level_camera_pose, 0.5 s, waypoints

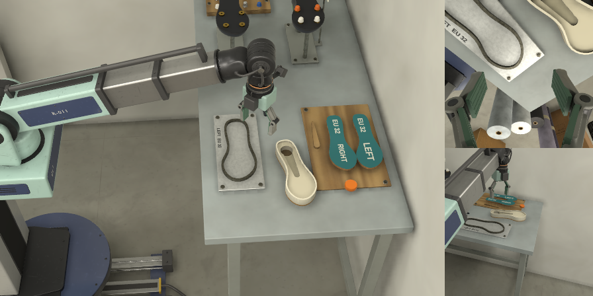R 72 1224 1137, -1 100 0, 80 1 -60, 76. Base. Camera 2212, -1 76 65, 100 2 0
R518806534499600500580501440076 B500500500

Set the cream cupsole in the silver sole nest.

R542832534500600500598500522076
